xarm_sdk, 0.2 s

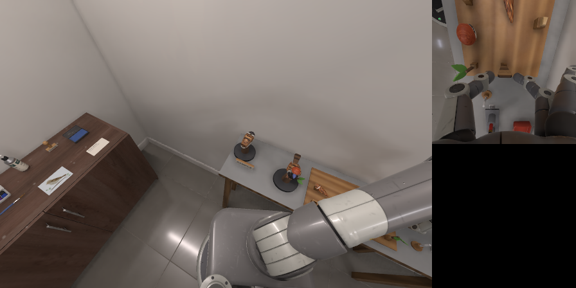R 229 -639 955, 8 8 -99, 91 -42 4, 39, tips 0 -32 176, 30 123 159, 0 30 178, -30 122 159. Base. Camera 12 161 1719, 57 4 -82, 7 -100 0
arm.set_servo_cartesian([228.8, -639.2, 954.7, 177.6, -6.2, 65.6])
arm.set_gripper_position(217)
arm.move_thumb(0.0, -32.1, 176.0)
arm.move_index(30.3, 122.9, 158.6)
arm.move_middle(0.0, 30.2, 177.8)
arm.move_ring(-30.3, 122.0, 159.5)
base.move(0.0, 0.0, 0.0)

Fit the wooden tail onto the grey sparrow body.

arm.set_servo_cartesian([228.8, -638.4, 954.5, 177.6, -6.2, 65.6])
arm.set_gripper_position(221)
arm.move_thumb(0.0, -32.5, 176.1)
arm.move_index(30.3, 125.6, 156.0)
arm.move_middle(0.0, 30.5, 177.9)
arm.move_ring(-30.3, 125.7, 155.8)
